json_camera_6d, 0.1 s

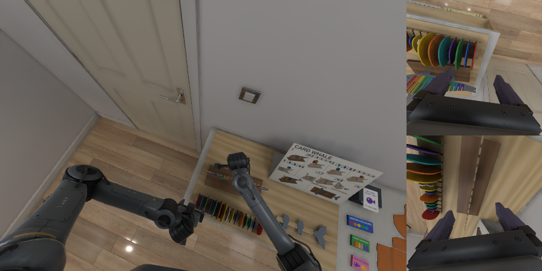R 172 194 808, 19 44 88, -9 -88 46, 94. L -51 343 766, 12 8 99, -93 -34 14, 94. Base. Camera 1040, 0 -39 -92
{"right": {"position": [0.172, 0.194, 0.808], "rotation": [-0.978, 0.164, 0.126, -0.089, -0.884, 0.460], "gripper": 0.094}, "left": {"position": [-0.051, 0.343, 0.766], "rotation": [-0.343, 0.939, -0.030, -0.931, -0.335, 0.144], "gripper": 0.094}, "base": [0.000, 0.000, 0.000]}

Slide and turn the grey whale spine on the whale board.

{"right": {"position": [0.175, 0.211, 0.813], "rotation": [-0.971, -0.002, 0.239, 0.108, -0.896, 0.431], "gripper": 0.094}, "left": {"position": [-0.051, 0.343, 0.766], "rotation": [-0.343, 0.939, -0.030, -0.931, -0.335, 0.144], "gripper": 0.094}, "base": [0.000, 0.000, 0.000]}
